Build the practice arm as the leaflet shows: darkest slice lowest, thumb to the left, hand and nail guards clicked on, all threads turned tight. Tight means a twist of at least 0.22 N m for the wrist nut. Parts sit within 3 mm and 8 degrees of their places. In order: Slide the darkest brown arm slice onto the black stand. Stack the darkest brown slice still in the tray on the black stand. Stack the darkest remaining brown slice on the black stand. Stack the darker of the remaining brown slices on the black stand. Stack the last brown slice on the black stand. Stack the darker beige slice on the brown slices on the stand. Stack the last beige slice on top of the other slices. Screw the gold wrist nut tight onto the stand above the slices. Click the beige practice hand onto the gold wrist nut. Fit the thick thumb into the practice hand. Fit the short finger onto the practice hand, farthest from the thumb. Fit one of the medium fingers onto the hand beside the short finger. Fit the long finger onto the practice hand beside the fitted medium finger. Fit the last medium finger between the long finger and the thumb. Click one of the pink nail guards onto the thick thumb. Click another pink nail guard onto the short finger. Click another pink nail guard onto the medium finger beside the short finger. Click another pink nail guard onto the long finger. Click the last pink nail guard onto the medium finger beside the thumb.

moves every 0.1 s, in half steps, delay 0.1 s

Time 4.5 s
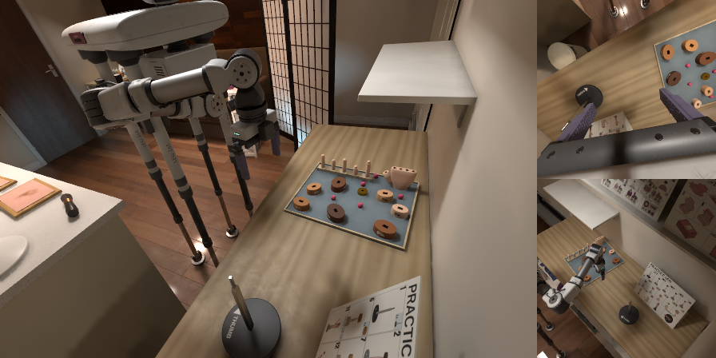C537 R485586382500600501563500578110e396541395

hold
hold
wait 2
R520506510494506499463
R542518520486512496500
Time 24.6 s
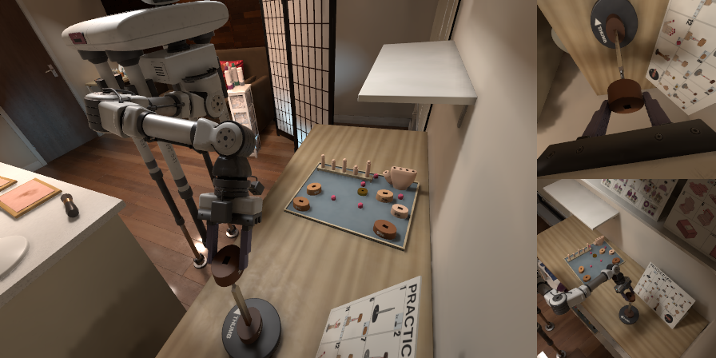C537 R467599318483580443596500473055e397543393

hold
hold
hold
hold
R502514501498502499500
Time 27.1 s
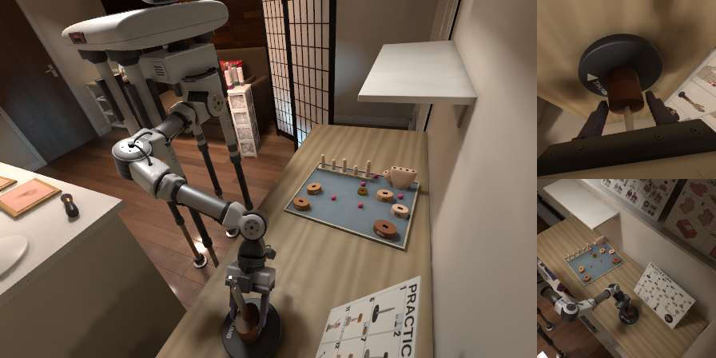C537 R468655318483579442596500471066e402573387

hold
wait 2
R505474519
R516452540500498500504
R539446556503490499500
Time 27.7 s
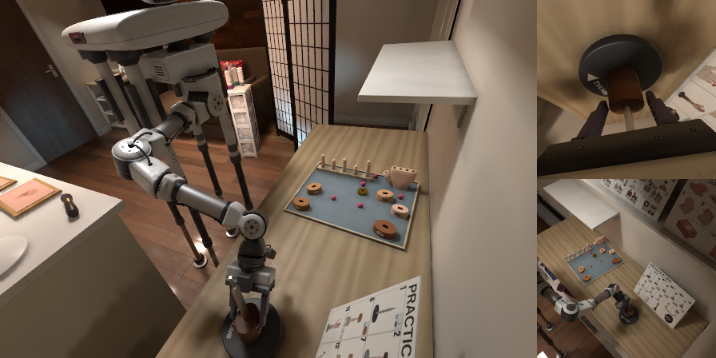C537 R468653319483579442596499471066e401572387

R562458563505480499500
R580474564505474499500e520484493
R590486563505474499500e532498489
R596496562504472500500e546504486
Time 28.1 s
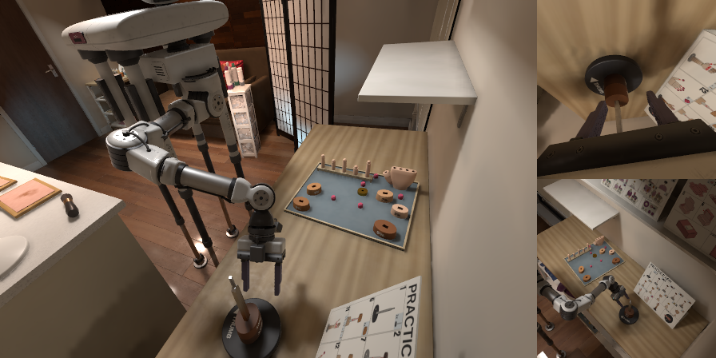C537 R479644332491581442598499483070e402566387

R598502559503472499500e553506485
R598506559501474498500e550510486
R597506556501474498500
R597508556501472498500
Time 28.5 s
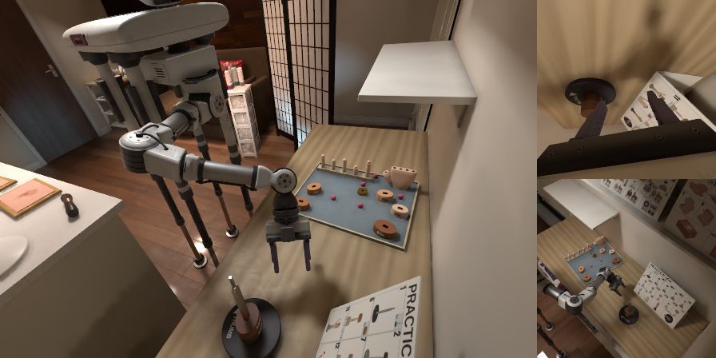C537 R500644344502582443600499502070e412568384

R597512556501472498500
R600510555499474497500
R600512555497474498500e569518494
R598514554495472497500
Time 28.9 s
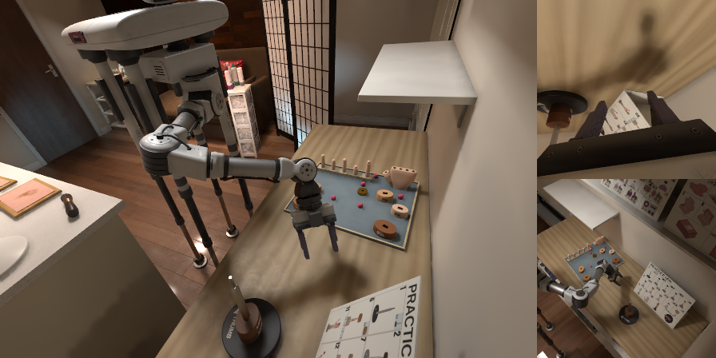C537 R520646356514582445598498521070e426569382

R598514554495472497500
R598512554495474497500
R597516556495474497500
R597516556495474497500e570524512
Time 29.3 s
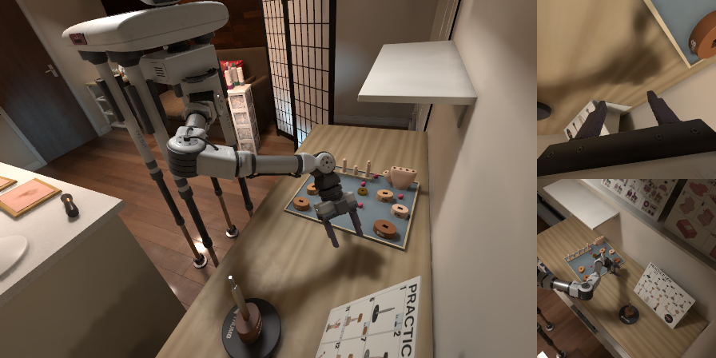C537 R541649367526580446592497540070e442573382

R595516555493474496500
R595516555490474497500
R594518554490474497500
R582514549492478498500
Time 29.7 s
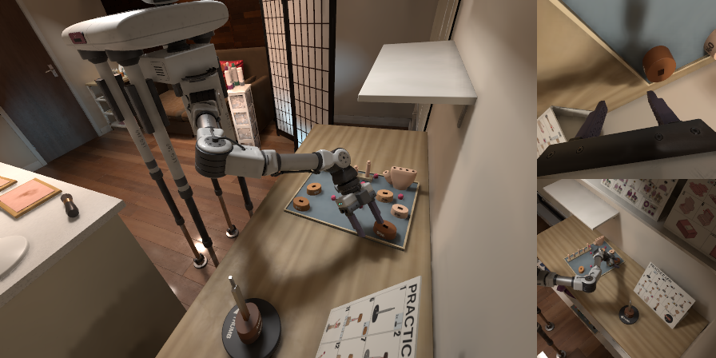C537 R561652379538576448582498557070e457577385

R562512537495484497500
R533506522497490498500
R512502507
hold
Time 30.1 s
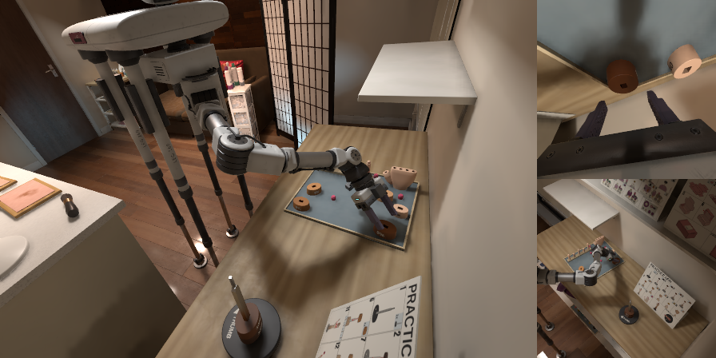C537 R575655387545574450575500566070e468579389

hold
R496520500
R493540500
R495548501
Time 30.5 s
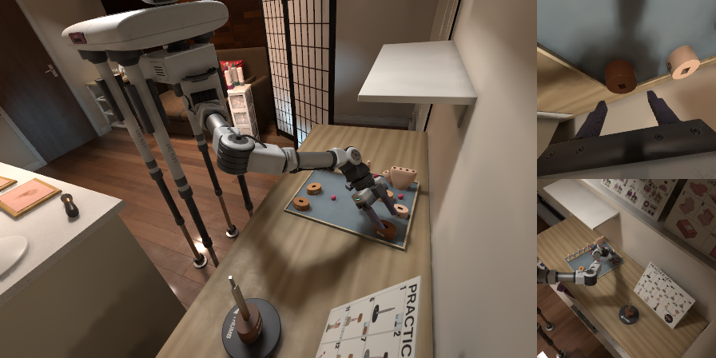C537 R575656387545573450574500567070e468580389

R497540501
R499524502
R500508500
R500500500500498500500
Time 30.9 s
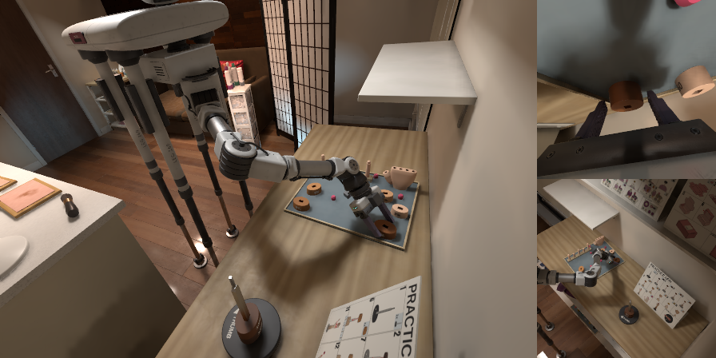C537 R574664387545574450575500567070e468585390

R500500500500498500460
R500500500500500500460
R500500500500500500460
hold
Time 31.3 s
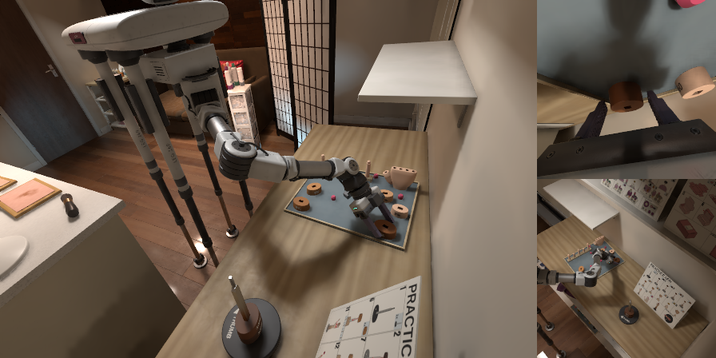C537 R574664387546573450574500567070e468585390

hold
R500500500500500500460
R500500500500500500490
R500500500500500500490
R500500500500500500490
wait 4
R493470496502506501500
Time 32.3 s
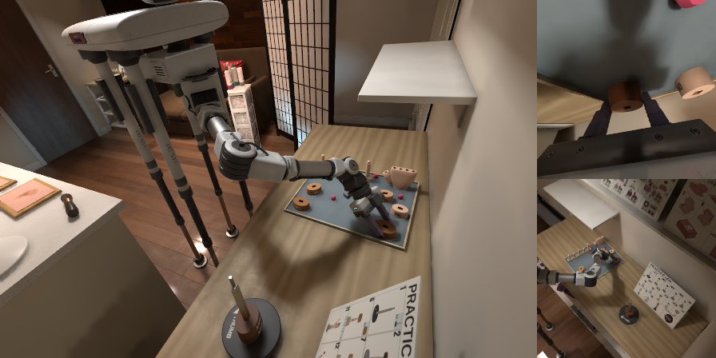C537 R574664387546573450574500567053e468584390

R483438490502510501500e479472488
R463418476503516502500e463456480
R443420463505520503500
R430424453505522503500
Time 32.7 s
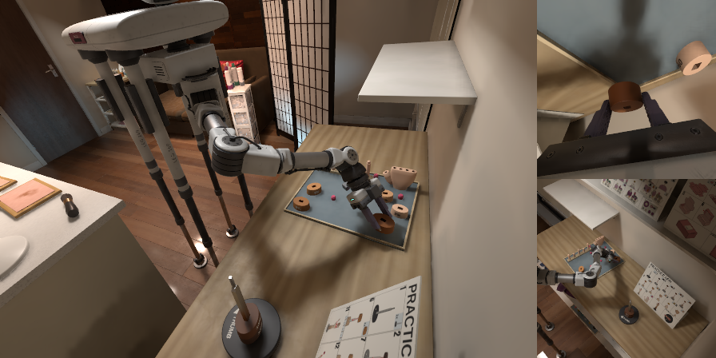C537 R568652384541575448579499561053e464579388

R425428450505522503500
R421432448505524503500
R418436446505524503500
R416440445503524502500e433466490
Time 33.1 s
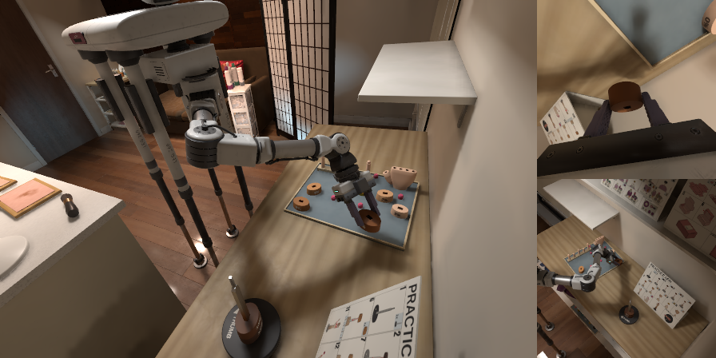C537 R553637374531578445588499547053e452569384

R415444444503524502500
R414446446501524503500
R415446444501524503500
R413448443501524503500
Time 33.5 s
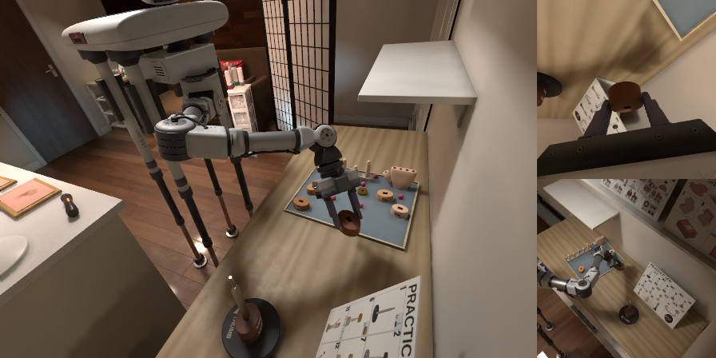C537 R535625362520579442595499532053e437561382

R413450443501524503500
R410452444499524502500e434472509
R411452442497522501500e437478511
R409456441497522501500e438478514
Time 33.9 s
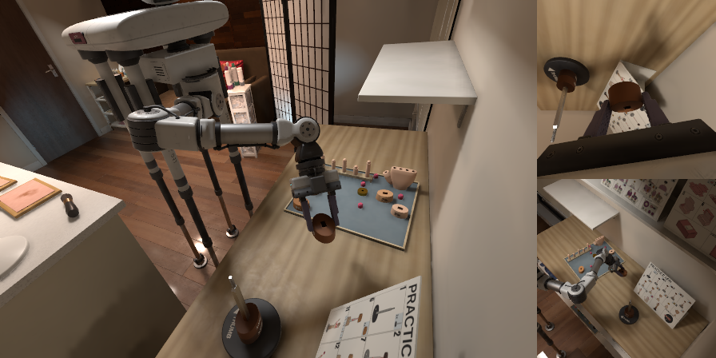C537 R516615350509579440599500515053e423554384

R409458441497524501500e441476516
R409460441497524501500e448476518
R409460441495524501500e449478519
R407464442495522501500e448482520
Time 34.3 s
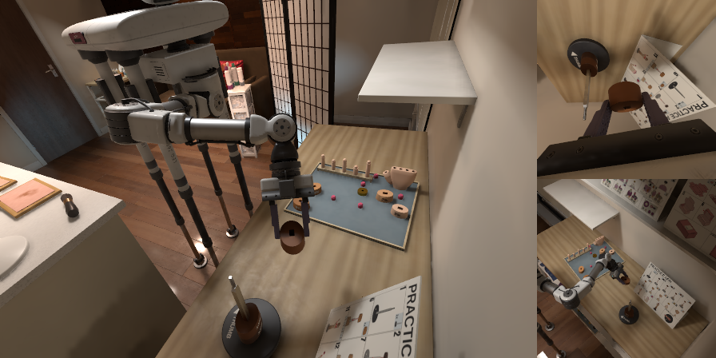C537 R497606338498578437600501498053e411549387

R405468441495522501500e451488520
R406474439493522500500
R408482440493522500500
R417492448494520499500
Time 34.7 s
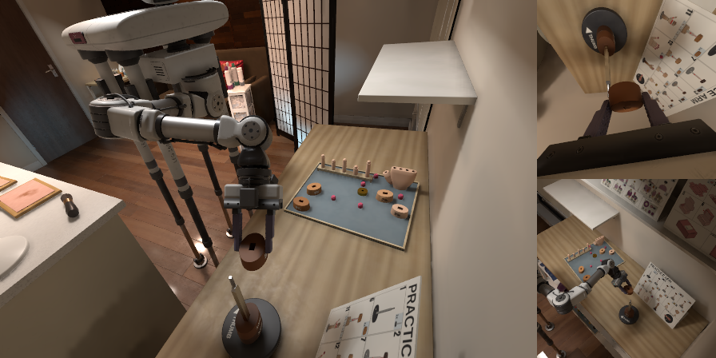C537 R477600325488575435598501482053e400546391

R436498459496516500500
R463500476
hold
hold
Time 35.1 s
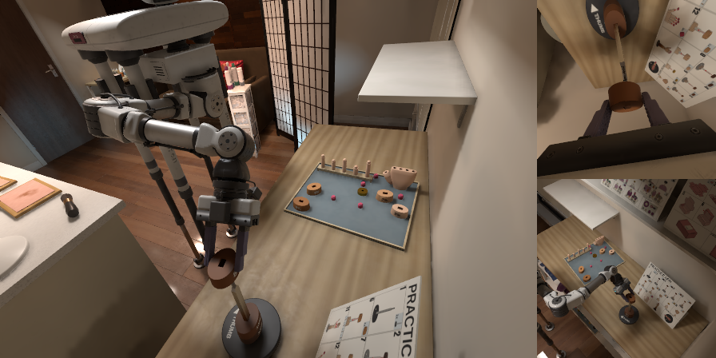C537 R466599318482574435596500473053e395546394

hold
hold
R504512500497502501500
R510524499
R510530499
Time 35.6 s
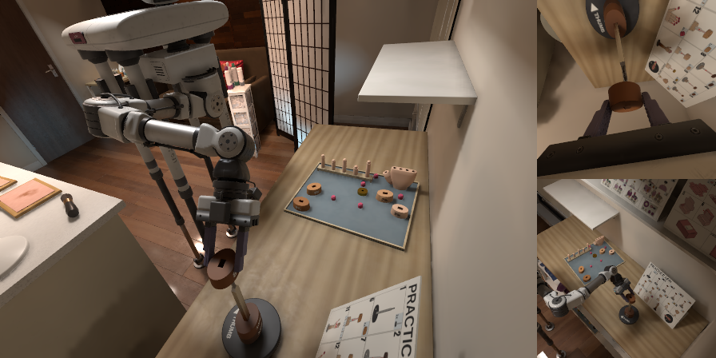C537 R466600318481573434596500473053e395546393

R503528499
R499536502
R500550500
R501574498e502544489
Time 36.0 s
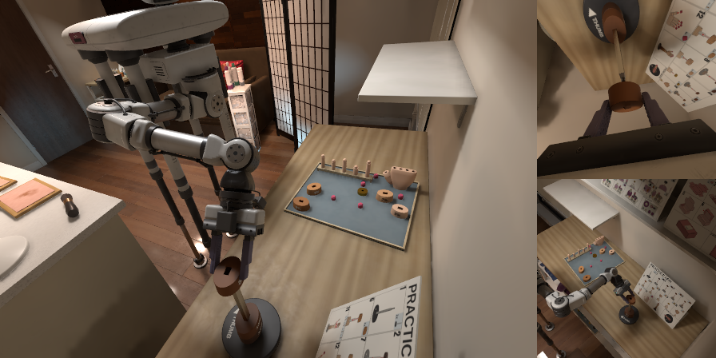C537 R467607318481573434596500472053e396549392

R500592500e503554488
R500600500e504556489
R500598500e509556489
R500598500
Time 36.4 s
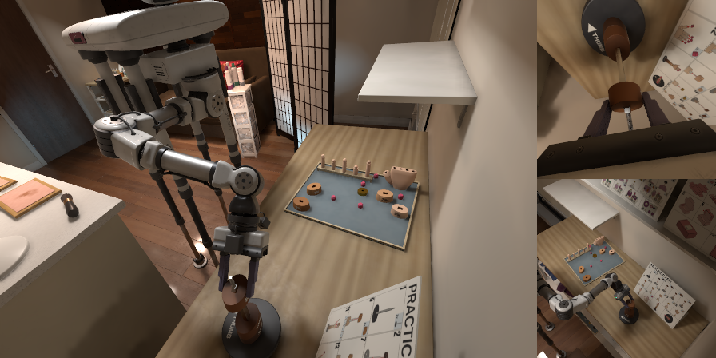C537 R467624318481573434596500472053e397559390

R500594500
R500580500
R498558499
R500530500
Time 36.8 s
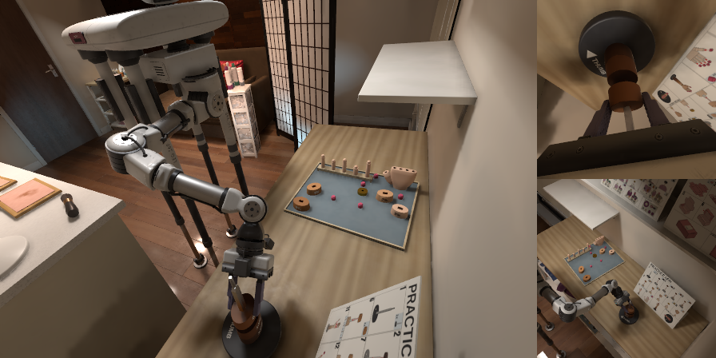C537 R467644318481573434596500473053e400570388

hold
R500504500
hold
R498504499500500500511
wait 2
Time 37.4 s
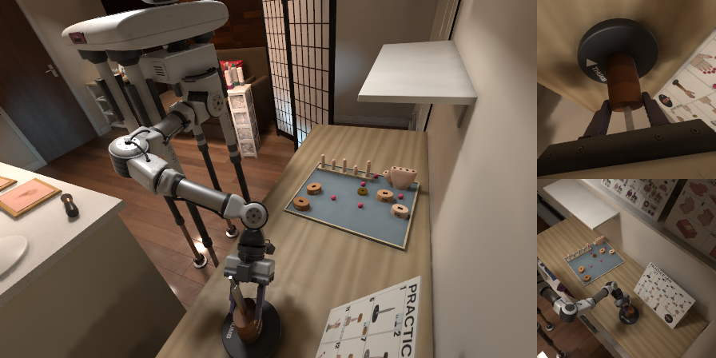C537 R467647318481572434596500473053e400572388

hold
hold
hold
hold
R507476523503502499500
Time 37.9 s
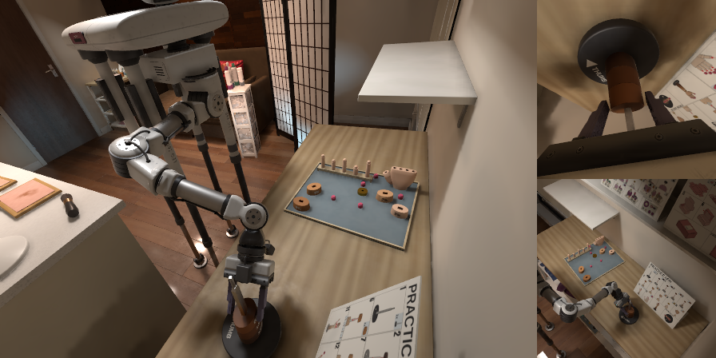C537 R467648318481572434596500473064e400572388

R513456545504504498504
R518456560507514492500
R521472566512528488500e506502494
R526488569514534485500
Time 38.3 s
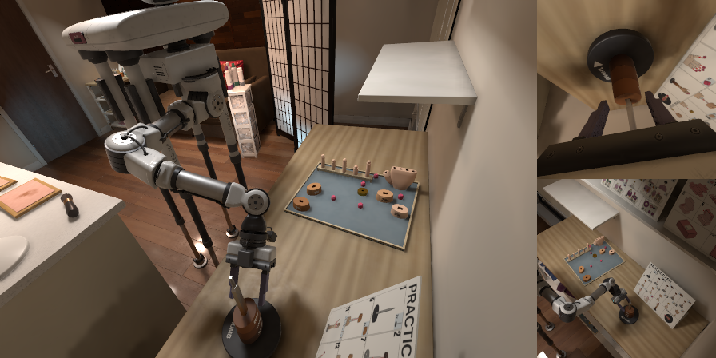C537 R469641325480575436595498468064e399568388

R527496572514536485500
R526500574514536488500
R527506575513536489500
R529508573512536491500
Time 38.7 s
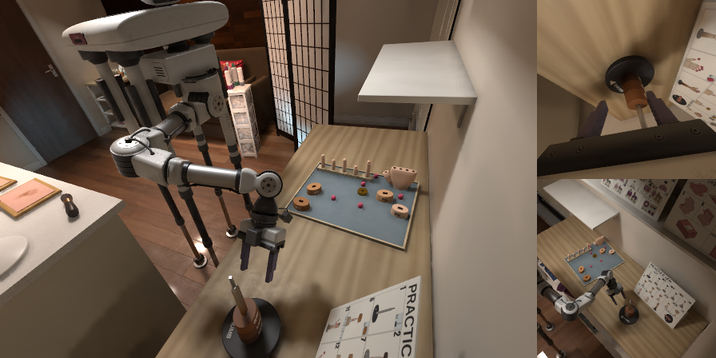C537 R475639340474583450583493445068e403572387

R527510572512538491500e538520490
R529510573511538493500e544496489
R529512573510538495500e548470487
R527512572509538496500e550464486
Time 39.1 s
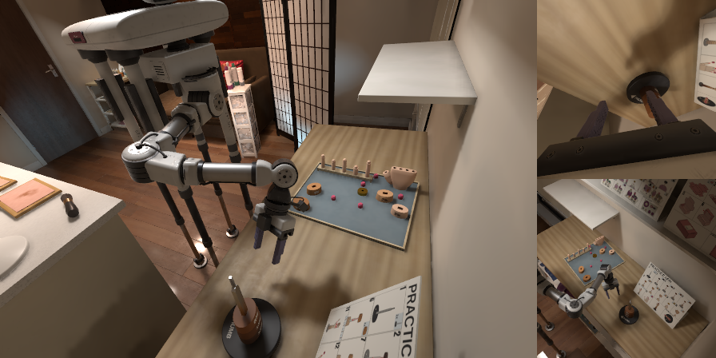C537 R481641356468588465565494424068e411574384

R527512572510540499500
R528510570510540499500
R529516573509538501500
R530514571508538502500
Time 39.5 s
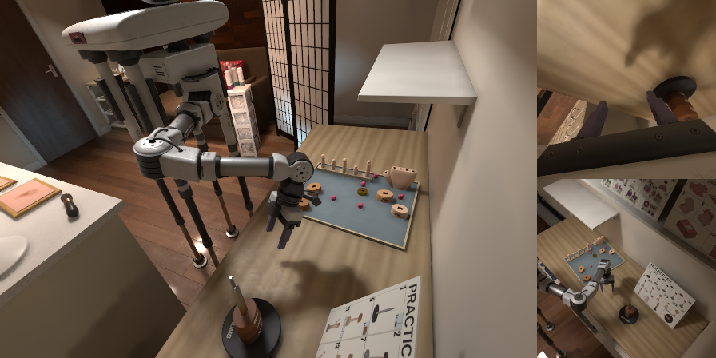C537 R486644371461590481541498409068e420572382

R529514573507540504500
R527514572507540504500
R527514572506538506500
R530514571507538509500
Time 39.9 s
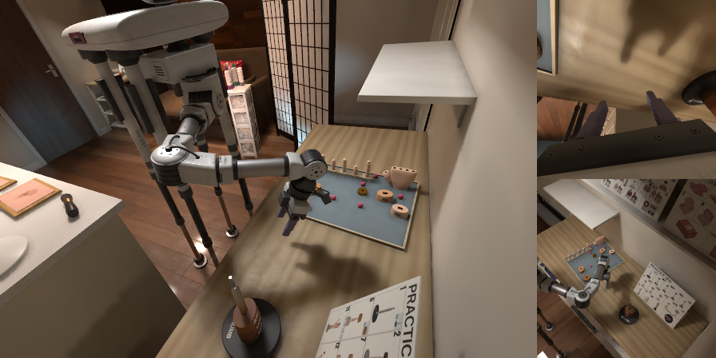C537 R492646386456590497514504401068e429578382

R530514571505538510500
R530514571504538512500e574408498
R528514570503538514500
R528508566501538514500
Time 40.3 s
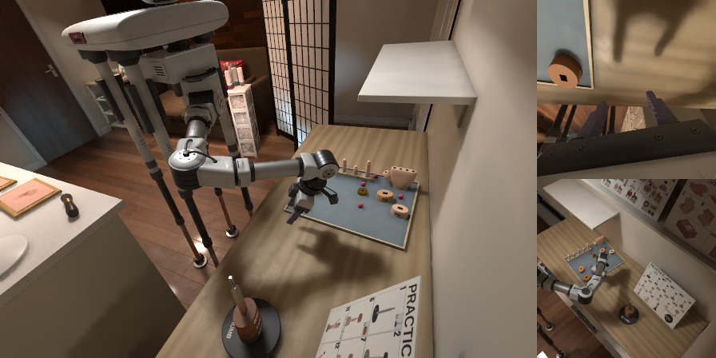C537 R498650402451586514487508401068e440577382

R529516573505536515500
R528514570504536516500
R528512570503536518500
R525510567500532519500
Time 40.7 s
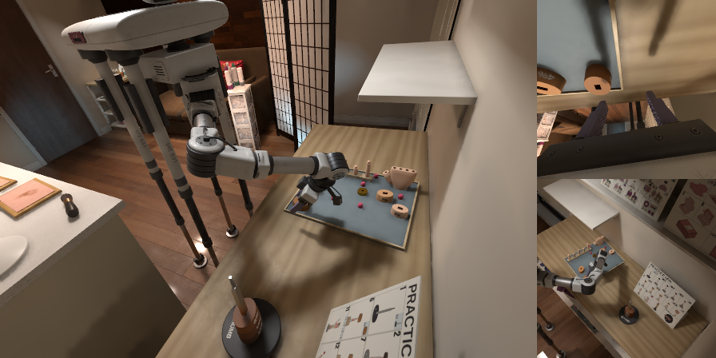C537 R504652416447580529460506409068e451576384

R523510558500526519500
R515506537500516512500
hold
R500500500
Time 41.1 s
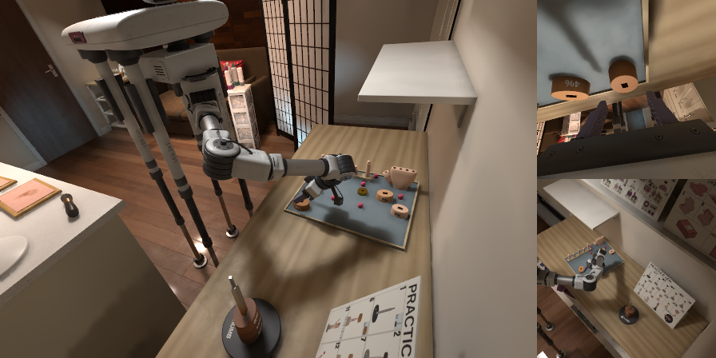C537 R509654428444573539443500418068e459580386

hold
hold
hold
R499520495
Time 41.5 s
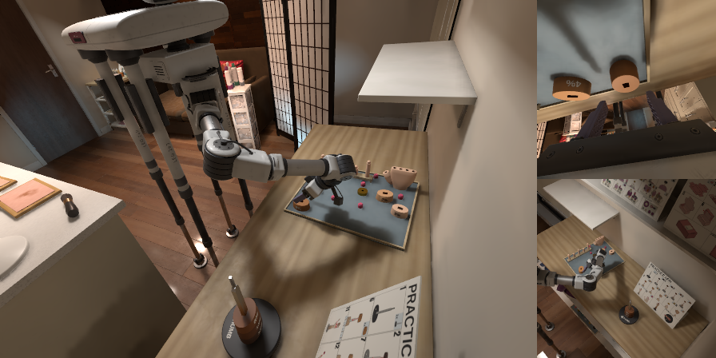C537 R509654428444573539443500418068e459580386

R498540492
R500548493
R501542498501498498500
R500524500
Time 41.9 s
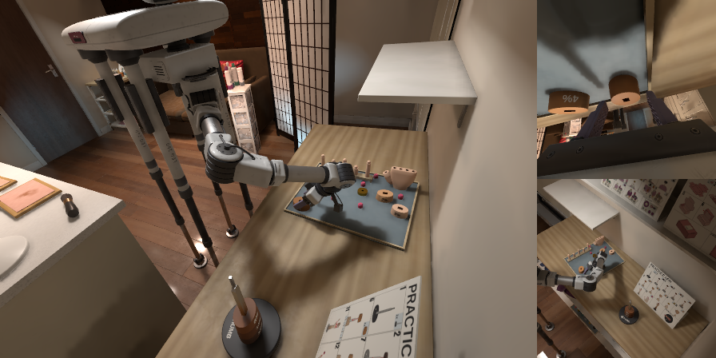C537 R509662427444573539443500418068e460583387

hold
hold
R500500500500500500460
R500500500500500500460
R500500500500500500460
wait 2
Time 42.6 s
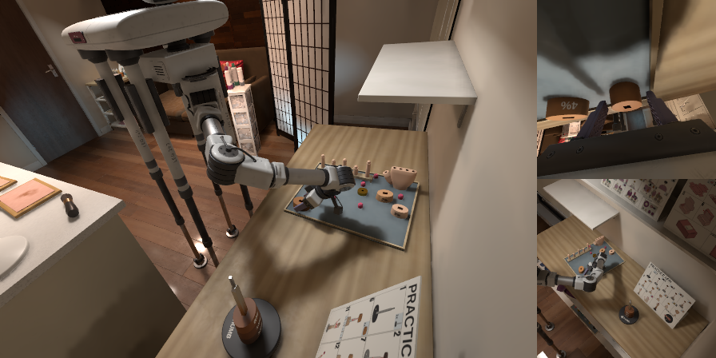C537 R509664427444573539443501418068e460585387

R500500500500500500460
R500500500500500500490
R500500500500500500490
R500500500500500500490
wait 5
R498472492500494496500
R494444483499484490500
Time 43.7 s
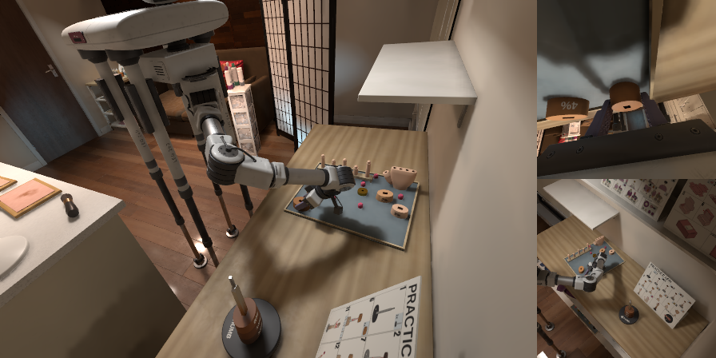C537 R509664427444573539443501418049e460585387

R487430467498476485500
R483434455499470483500
R478438443499468483500
R477442437499466483500
